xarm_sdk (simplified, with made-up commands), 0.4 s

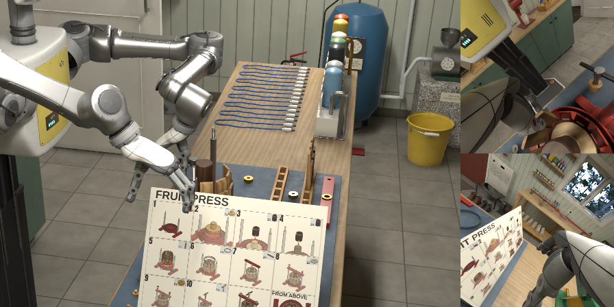R 536 -426 362, 0 0 -100, 100 0 0, 104, tips 9 -10 133, 25 112 135, 7 113 135, -11 113 131. L 463 -1 195, 23 0 -97, 96 -15 22, 12, tips 16 -35 135, 22 -63 132, 1 -63 131, -11 -44 71. Base. Camera 898 -1660 1110, -15 88 -45, 98 18 2
right.set_servo_cartesian([536.0, -426.0, 362.0, -179.9, -0.1, 90.0])
right.set_gripper_position(850)
right.move_thumb(8.8, -10.0, 133.1)
right.move_index(24.9, 112.2, 134.9)
right.move_middle(6.5, 112.7, 135.3)
right.move_ring(-11.4, 113.1, 131.3)
left.set_servo_cartesian([463.1, -0.5, 194.9, 167.1, -2.0, 81.8])
left.set_gripper_position(99)
left.move_thumb(15.9, -34.9, 134.7)
left.move_index(21.5, -63.1, 131.7)
left.move_middle(1.3, -63.3, 131.4)
left.move_ring(-10.8, -43.7, 71.0)
base.move(0.0, 0.0, 0.0)

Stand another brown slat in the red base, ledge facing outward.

right.set_servo_cartesian([536.1, -426.0, 362.1, -179.8, 0.0, 90.0])
left.set_servo_cartesian([463.0, -0.5, 194.8, 167.0, -2.0, 81.8])
left.set_gripper_position(210)
left.move_thumb(14.7, -28.8, 134.1)
left.move_index(23.5, -66.6, 133.5)
left.move_middle(5.3, -68.9, 135.0)
left.move_ring(-10.8, -43.6, 70.5)
base.move(0.1, -0.1, 0.0)
